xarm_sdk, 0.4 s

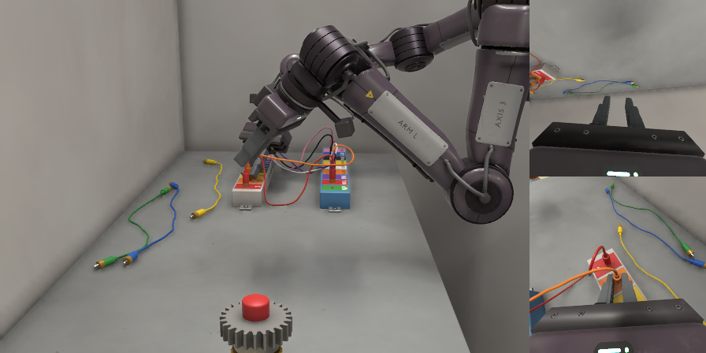R 619 42 56, 7 71 -70, 100 -10 0, 13. L 435 393 197, 64 0 -77, 0 100 0, 27. Base. Camera -13 1230 437, 43 -86 -28, -90 -44 -1
right.set_servo_cartesian([619.4, 41.6, 56.4, 179.8, -45.6, 84.6])
right.set_gripper_position(102)
left.set_servo_cartesian([435.3, 392.6, 196.9, 180.0, 40.0, -179.8])
left.set_gripper_position(207)
base.move(0.0, 0.0, 0.0)

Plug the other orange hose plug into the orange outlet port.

right.set_servo_cartesian([618.6, 41.0, 58.3, 180.0, -46.1, 80.5])
right.set_gripper_position(1)
left.set_servo_cartesian([435.1, 392.0, 197.5, 180.0, 39.9, -179.8])
base.move(0.1, 0.1, 0.0)
